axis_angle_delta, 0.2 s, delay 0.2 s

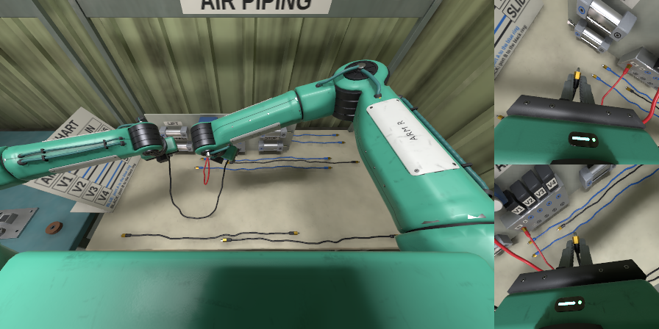R 544 70 186, 44 -22 -87, -42 -91 1, 13. L 552 320 183, 46 20 -87, 39 -92 0, 13. Base. Head 0 53. Camera 130 3 684, 60 0 -80, 0 -100 0

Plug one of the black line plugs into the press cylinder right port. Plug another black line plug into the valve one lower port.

right position: 4.1 4.9 -5.3; rotation: 0.03 0.00 1.00 17.7; gripper: 0.0
left position: 3.4 -1.8 -5.0; rotation: -0.03 0.02 -1.00 16.7; gripper: 0.0
base: 0.0 0.0 0.0
